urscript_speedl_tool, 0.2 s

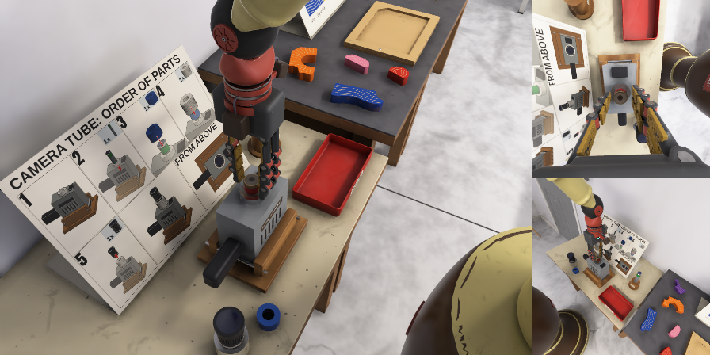R -22 561 490, 1 100 0, 88 -1 -48, 42. Camera 756, 0 75 66, 100 0 0

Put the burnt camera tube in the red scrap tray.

speedl(in_tool([0.000, 0.002, 0.006, 0.00, 0.00, 0.00]), a=5)
rq_move(220)
